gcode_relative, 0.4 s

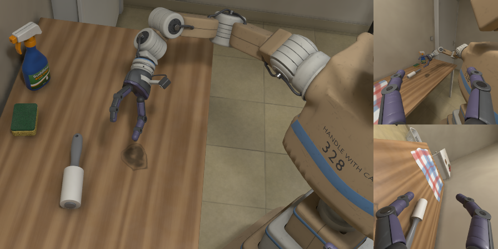R 401 -454 196, 77 58 -27, 46 -19 87, 89, tips 0 -54 146, 0 51 147. L 298 98 415, -11 -99 -7, -99 11 2, 126, tips 0 75 146, 0 -74 147. Camera 827 147 1173, -45 -42 -79, -76 64 9

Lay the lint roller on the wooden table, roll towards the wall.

T1 G91 G1 X19.6 Y-9.2 Z-17.7 A-32.6 B-9.1 C12.1 S80.9
T1 M100 (thumb) 0.0 7.6 -0.5
T1 M100 (index) 0.0 3.8 -0.2
